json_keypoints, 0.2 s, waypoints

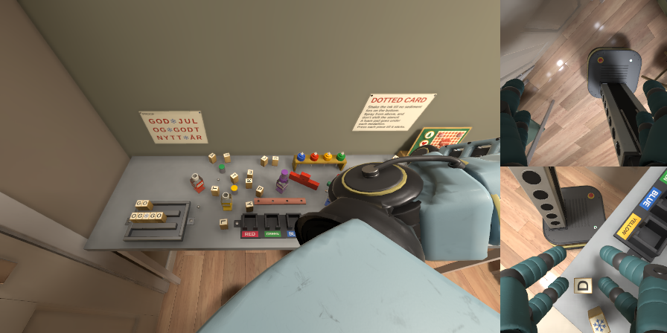R 22 -434 79, 7 59 -81, 99 -10 1, 32, tips 19 -24 131, 19 24 131, -19 23 131, -19 -24 131. L 280 258 297, 0 0 -100, 0 -100 0, 112, tips 19 66 131, 19 -66 131, -19 -66 131, -19 66 131. Base. Head -46 50. Camera 104 -56 596, 45 -46 -77, -71 -70 0
{"right": {"points": [14.2, -504.8, 175.5, -3.7, -431.5, 78.7, 47.8, -436.8, 79.0], "thumb": [18.6, -24.2, 131.3], "index": [18.6, 23.7, 131.3], "middle": [-18.6, 23.4, 131.0], "ring": [-18.6, -24.1, 131.2]}, "left": {"points": [280.5, 257.7, 417.5, 280.5, 191.8, 297.5, 280.4, 323.5, 297.4], "thumb": [18.6, 66.1, 131.1], "index": [18.6, -66.1, 131.0], "middle": [-18.6, -66.1, 131.0], "ring": [-18.6, 66.1, 131.0]}, "base": [0.0, 0.0, 0.000], "head": [-0.794, 0.873]}

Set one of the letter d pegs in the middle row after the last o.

{"right": {"points": [12.9, -505.7, 174.8, -5.1, -432.7, 77.8, 45.9, -438.1, 77.9], "thumb": [18.6, -24.4, 131.2], "middle": [-18.6, 23.7, 131.1], "ring": [-18.6, -24.2, 131.1]}, "left": {"points": [280.7, 258.0, 417.5, 280.6, 192.0, 297.6, 280.6, 323.7, 297.5]}}
